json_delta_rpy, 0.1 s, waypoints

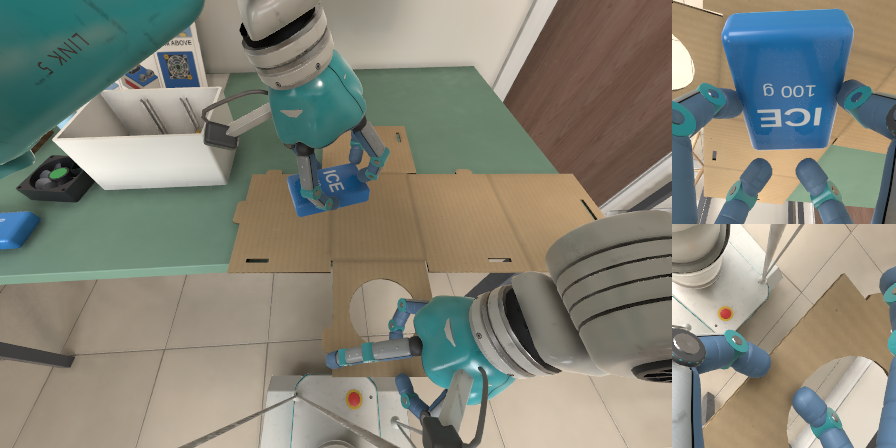R 194 -66 -2, -2 45 -89, 100 6 1, 23, tips 0 -19 111, 75 0 122, 0 17 111, -75 0 122. L 373 -13 113, 9 -33 -94, 49 84 -24, 55, tips 0 48 123, 40 0 123, 0 -20 119, -20 0 119. Base. Head 0 54. Camera 149 0 322, 58 0 -81, 0 -100 0

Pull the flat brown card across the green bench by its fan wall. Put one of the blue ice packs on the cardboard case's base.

{"right": {"position": {"x": 0.1, "y": 0.1, "z": 0.0}, "rotation": {"roll": -0.6, "pitch": 0.0, "yaw": 0.0}, "grip": 0.06, "thumb": {"thumb_x": 0.0, "thumb_y": 7.0, "thumb_z": -4.0}, "index": {"index_x": 0.1, "index_y": 0.0, "index_z": -0.2}, "middle": {"middle_x": 0.0, "middle_y": -7.1, "middle_z": -4.3}, "ring": {"ring_x": -1.4, "ring_y": 0.0, "ring_z": -0.1}}, "left": {"position": {"x": -4.1, "y": -38.8, "z": -22.3}, "rotation": {"roll": 0.1, "pitch": 0.1, "yaw": -7.3}, "grip": 0.31, "thumb": {"thumb_x": 0.0, "thumb_y": -14.8, "thumb_z": -1.2}, "index": {"index_x": -16.5, "index_y": 5.0, "index_z": -3.5}, "middle": {"middle_x": 0.0, "middle_y": -0.2, "middle_z": 0.0}, "ring": {"ring_x": -0.3, "ring_y": 0.0, "ring_z": 0.0}}, "base": {"forward": -0.2, "left": 0.0, "turn_left": 0.0}, "head": {"pan": 0.1, "tilt": 0.0}}
